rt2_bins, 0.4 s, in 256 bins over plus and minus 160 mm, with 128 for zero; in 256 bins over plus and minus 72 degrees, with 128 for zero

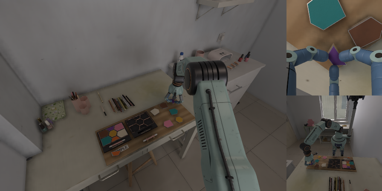R 533 -306 786, 1 0 -100, 95 30 1, 22, tips 0 -20 132, 16 9 133, -17 9 132. Base. Camera 51 172 1447, 65 -33 -68, -46 -89 0

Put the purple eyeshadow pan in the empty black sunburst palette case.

0 128 192 150 128 128 88 242 128 128 128 128 128 128 128 128 128 128 128 128
